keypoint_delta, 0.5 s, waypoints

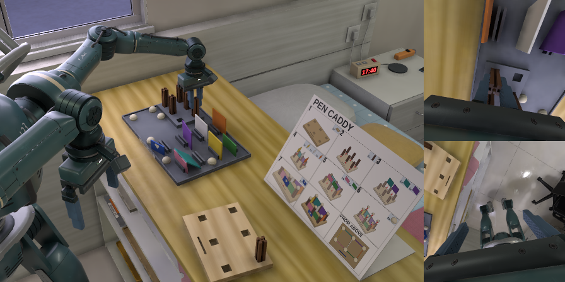R -217 649 663, 0 100 0, -37 0 -93, 110. L -52 909 1415, 0 100 -1, -85 -1 -53, 20. Base. Camera 980, 0 60 80, 100 -1 0

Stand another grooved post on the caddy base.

R500500500 L501394496517499511484499490 B500500500
